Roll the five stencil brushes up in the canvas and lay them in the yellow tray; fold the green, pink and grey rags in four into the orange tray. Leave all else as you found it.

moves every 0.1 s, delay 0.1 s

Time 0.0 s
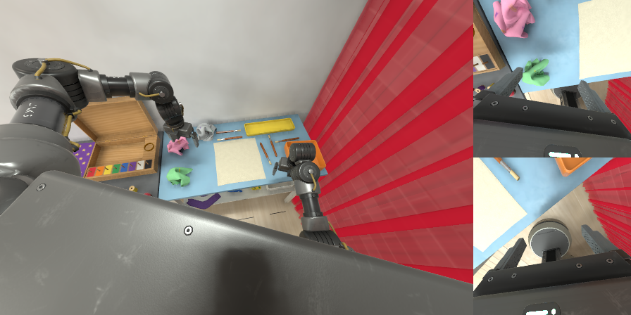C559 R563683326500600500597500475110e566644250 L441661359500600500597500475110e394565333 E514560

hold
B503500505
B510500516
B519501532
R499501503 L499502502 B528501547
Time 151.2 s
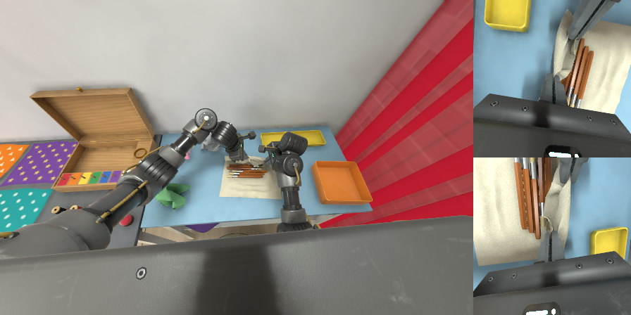C557 R537667345472594520480474594002e551645263 L514663351541591512499513401003e441613304 E495557

R506499494503489500500e501501497 L500500492492500500500e498485511
R506499493503489500500e502501497 L499500493492500501500e498485510
R507499493503489500500e502501497 L499499493493500500500e499487509
R507499494503490500500e501501498 L500499494494500500500e499490506
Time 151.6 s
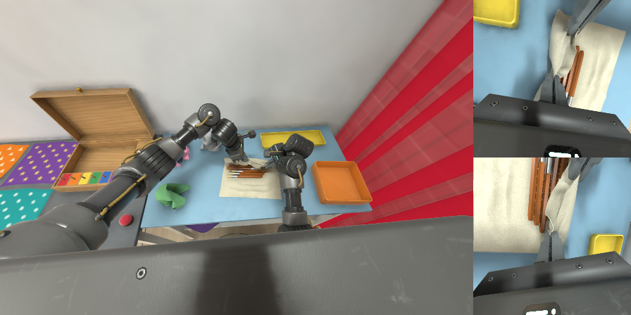C557 R540666342468593520465469588002e551646261 L514663347540591501499502400003e441607309 E495557

R505499496502492500500e502500498 L499499496496500500500e499493505
R503499497501495499500 Le499494504
L499499499499500500500
R502500499500499499500 L499500499
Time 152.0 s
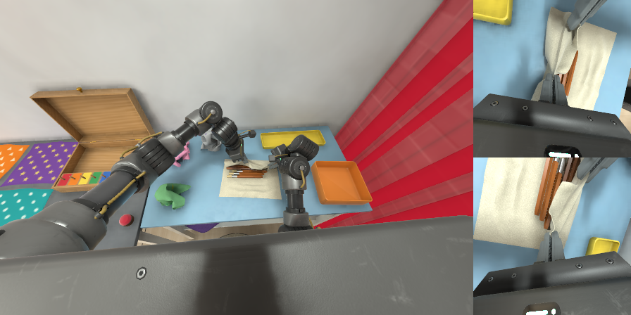C557 R542666340465592519455466583002e551646261 L514663345541591495499495400003e440604311 E495557

hold
hold
R501500500500501500500
hold
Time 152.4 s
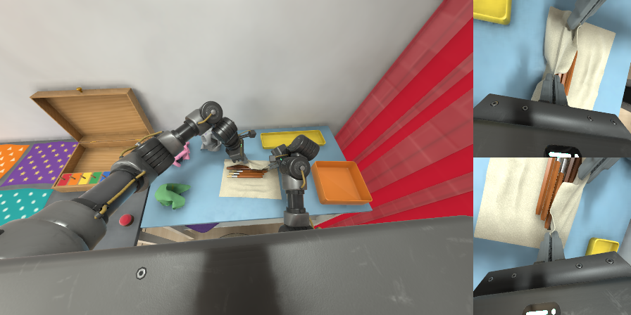C557 R542666340465592518454466582002e551646261 L514663345541591495499495400003e440604311 E495557

hold
hold
Re510502501
Re518502503
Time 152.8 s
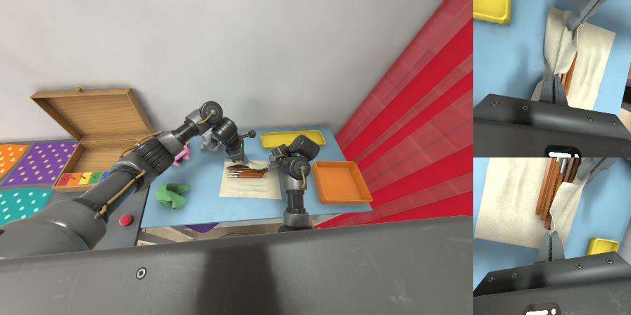C557 R542666340465592519454466582002e551646261 L514663345541591495499494400003e440604311 E495557

Re522502505
Re523501506
Re518501504
R501501499500501500500 L499499500499500500500e499494504
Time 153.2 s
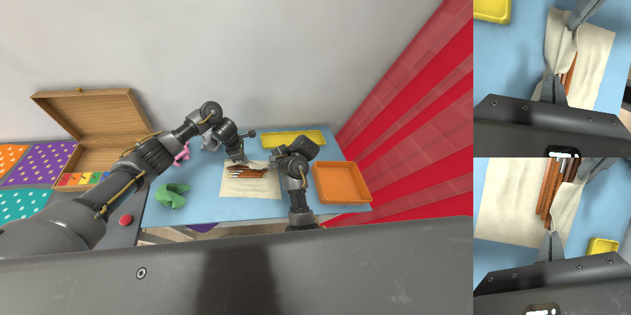C557 R542666340465592519454466582002e558647262 L514663345541591495499495400003e440604311 E495557

R501501497501503500500 L499499498496500500500e500490506
R501501495501505501500 L500499495494500500500e504489507
R501502493502507502500 L501499492491500501500e508488506
R501503490503509503500 L501500490489500501500e509487506
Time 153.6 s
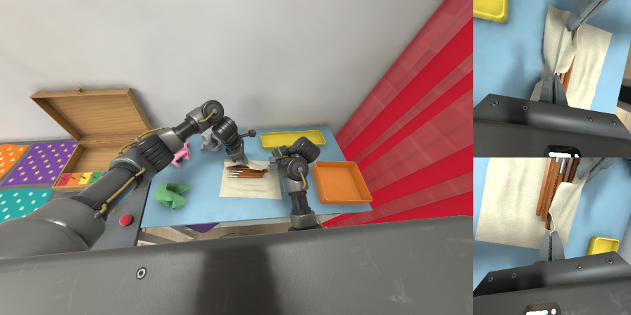C557 R542666339465591521457464583002e560647260 L514663344541591490499489401003e441601313 E495557

R500505488504509503500 L501503489489500500500e509489505
R499508486504508502500 L500508486490500500500e508493503
R499509486504507502500e485500474 L500512485491500500500e507496501
R499509487504506501500e489500478 L501514486492500500500e506499500
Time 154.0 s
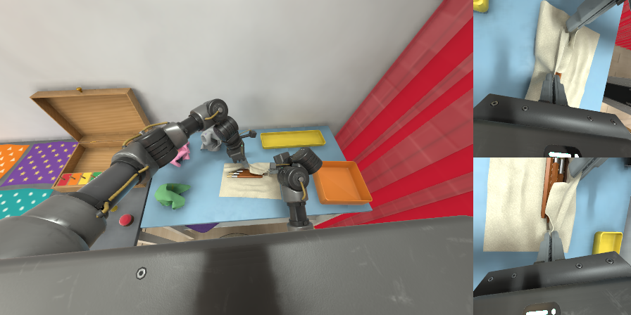C557 R542668334463588530469458585002e554648251 L515665339540588476500474403003e444596315 E495557

R499508490503504500500e494500486 L501511490494500500500e504499500
R499505495502502500500e498500493 L501506494e501498501
R500502498e500500499 L500503497
Re501500500
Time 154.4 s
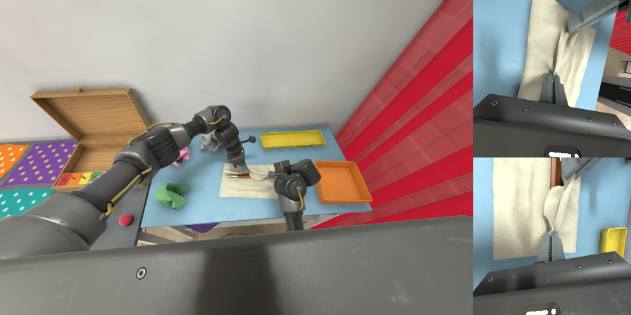C557 R541671330465586537475454585002e551648244 L515669335540586469500466406003e446596315 E495557

hold
hold
hold
hold
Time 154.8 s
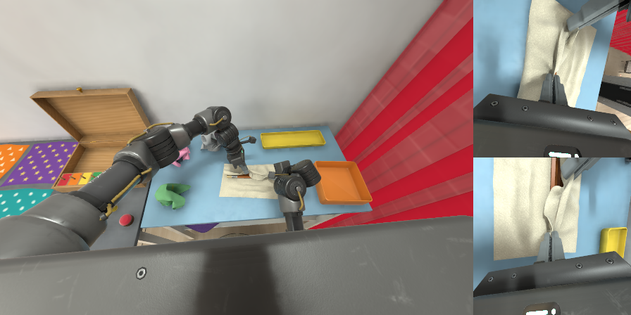C557 R541671330465586536475454585002e551648244 L515669334540586469500466406003e446596315 E495557

L500500498
Re502501501 L501500495501500500500e492500501
R500501500e503501502 L500500492502500500500e487501501
Re502500502 L500500490503500500500e485503499
R500502500e499500502 L500500488503500500500e486505498
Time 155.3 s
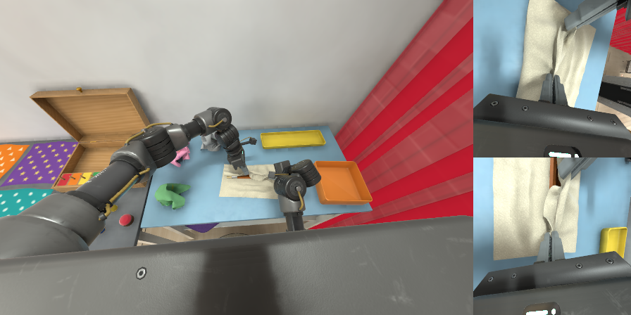C557 R541671330465586537475454585002e552648244 L515669332540587470500468405003e443596315 E495557

R500502500e500500502 L500502489503500500500e486505498
R500502500e501500502 L500503490504500499500e487505498
R501502500e500500502 L500505490505500499500
R501502500e498500502 L501506490506500500500
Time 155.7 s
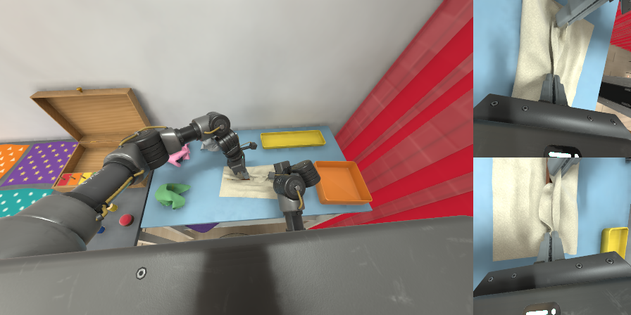C557 R542672330464586537475454585002e552648245 L515670328540588475500473404003e437598314 E495557

R500502500e497500501 L500507491506500500500
Re498500501 L500506493505500500500
R501501500 L500505495503500500500
L500506497
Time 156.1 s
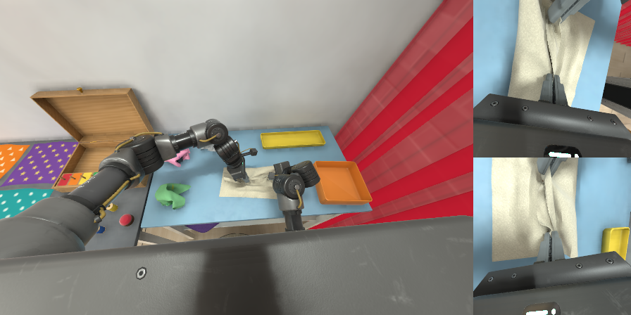C557 R542673330464586537475454585002e551648246 L515672325541590482500481402003e433602313 E495557

hold
hold
hold
L500505500500500501500
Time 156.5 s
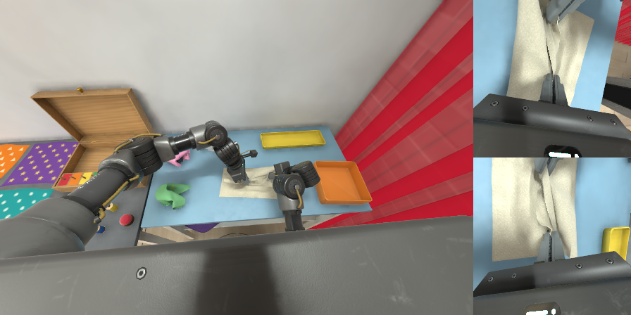C557 R542673330464586537475454585002e551648246 L515672324541590484500482402003e432602312 E495557

hold
R501501501
hold
hold
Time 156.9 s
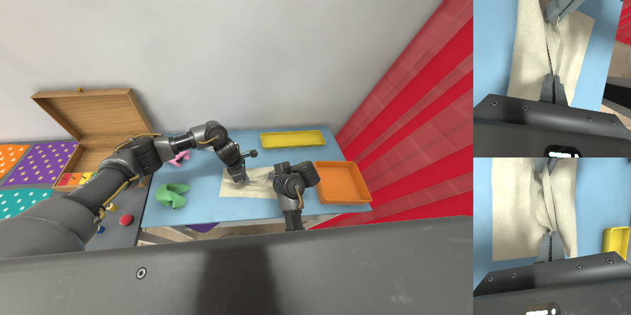C557 R542673330465586537475454585002e551648246 L515672324540590484500483402003e432602312 E495557

R500500501
hold
hold
hold
hold
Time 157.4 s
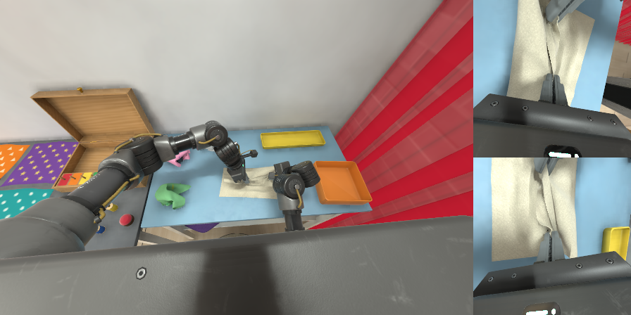C557 R542673330465586537475454585002e551648246 L515672324540590484500483402003e432602312 E495557

hold
hold
hold
hold
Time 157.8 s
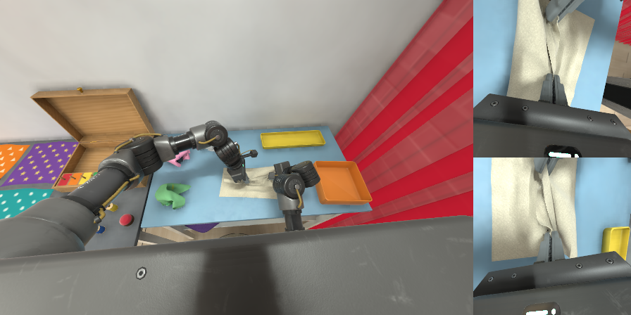C557 R542673330465586537475454585002e551648246 L515672324540590484500483402003e432602312 E495557

hold
L499504501
R500500501 L499503502500501500500
R500499502 L499500506
R500498503 L499497509501500500500
